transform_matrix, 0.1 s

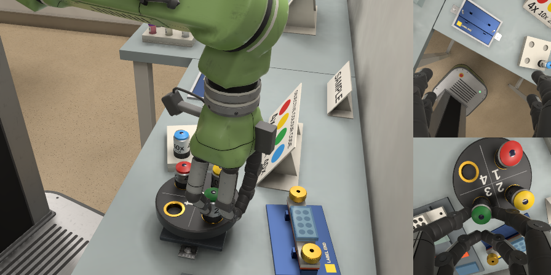R 659 -106 86, 0 0 -100, 3 100 0, 23, tips 18 -20 146, 18 19 146, -18 4 147, -18 -7 146. L 326 199 222, 22 0 -98, 69 -71 15, 126, tips 18 74 147, 18 -74 147, -18 -74 147, -18 74 147. Camera 827 -467 481, -39 70 -60, 87 49 2
right matrix: -1.000 0.031 0.003 0.659 0.031 1.000 0.000 -0.106 -0.003 0.000 -1.000 0.086; gripper: 0.023; thumb: 0.018 -0.020 0.146; index: 0.018 0.019 0.146; middle: -0.018 0.004 0.147; ring: -0.018 -0.007 0.146
left matrix: 0.694 0.687 0.215 0.326 0.703 -0.711 0.001 0.199 0.154 0.151 -0.977 0.222; gripper: 0.126; thumb: 0.018 0.074 0.147; index: 0.018 -0.074 0.147; middle: -0.018 -0.074 0.147; ring: -0.018 0.074 0.147

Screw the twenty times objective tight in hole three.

right matrix: -1.000 0.031 0.002 0.658 0.031 1.000 0.000 -0.107 -0.002 0.000 -1.000 0.086; gripper: 0.007; thumb: 0.018 -0.001 0.138; index: 0.018 -0.008 0.133; middle: -0.018 -0.025 0.129; ring: -0.018 0.021 0.129
left matrix: 0.694 0.687 0.216 0.326 0.703 -0.711 0.001 0.199 0.155 0.151 -0.976 0.222
